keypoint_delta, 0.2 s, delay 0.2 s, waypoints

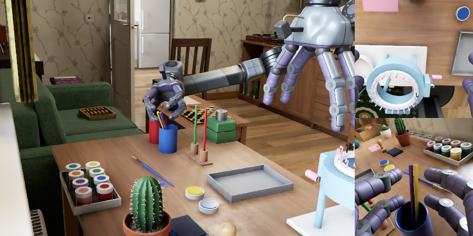R -36 327 1134, -9 31 -95, -96 21 16, 30, tips 22 -25 176, 22 24 175, -22 25 176, -22 -24 176. L 245 174 657, 0 100 0, -43 0 91, 151, tips 22 88 176, 22 -88 176, -22 -88 176, -22 88 176. Camera 1220, 1 29 96, 100 -3 0

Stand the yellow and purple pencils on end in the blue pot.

R510440540528494495473506504t500487500i500514500m500515500r500485500 L501500500499499500499499500
